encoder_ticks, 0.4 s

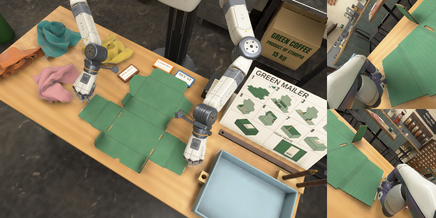R joints 81 25 -100 73 35 -48 72, 744 -113 15, 25 -4 -97, 97 7 24, 0, tips 21 44 80, 17 48 125, 6 44 74, -10 40 66, -22 38 60. L joints 73 40 -81 52 50 -40 25, 777 419 13, 15 23 -96, -99 -1 -16, 0, tips 21 -44 80, 17 -47 124, 6 -43 74, -10 -41 66, -22 -39 60. Torso joints 619. Base. Camera 1017 342 884, -41 -13 -90, -45 89 7
2972,2330,905,2881,2442,1497,2862,0,21,44,80,17,48,125,6,44,74,-10,40,66,-22,38,60,2880,2506,1126,2637,2621,1593,2334,0,21,-44,80,17,-47,124,6,-43,74,-10,-41,66,-22,-39,60,619,0,0,2048

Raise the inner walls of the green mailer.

2975,2350,928,2895,2474,1529,2853,0,21,44,80,17,48,125,6,44,74,-10,40,67,-22,38,60,2875,2516,1183,2605,2823,1616,2164,0,21,-44,80,16,-50,125,6,-43,75,-10,-41,66,-22,-39,60,619,0,0,2048
